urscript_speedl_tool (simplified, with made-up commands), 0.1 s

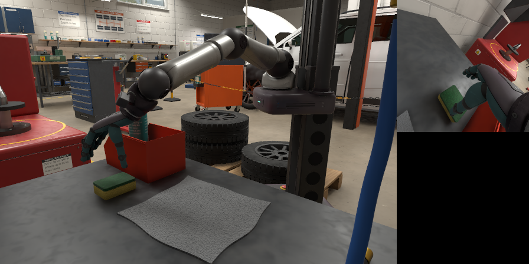R -243 252 669, -11 99 -8, -97 -9 22, 96, tips 15 -9 124, 21 102 125, 4 103 126, -12 103 122, -28 102 104. Camera 346, 0 26 97, 100 0 0

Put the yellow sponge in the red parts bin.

speedl(in_tool([-0.004, -0.007, 0.036, 0.00, 0.00, 0.00]), a=5)
rq_move(1)
set_thumb([0.000, 0.000, 0.000])
set_index([0.000, 0.000, 0.000])
set_middle([0.000, 0.000, 0.000])
set_ring([0.000, 0.000, 0.000])
set_little([0.000, 0.000, 0.000])
